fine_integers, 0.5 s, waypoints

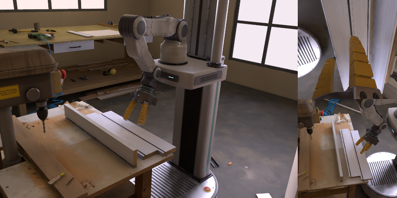R 358 71 46, 49 11 -87, 86 13 50, 73. Camera 1085 956 599, -63 -69 -36, -75 66 3
35834,7077,4586,17935,21108,5948,7338

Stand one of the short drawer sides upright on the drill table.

36974,7086,1091,17392,20337,6976,7265
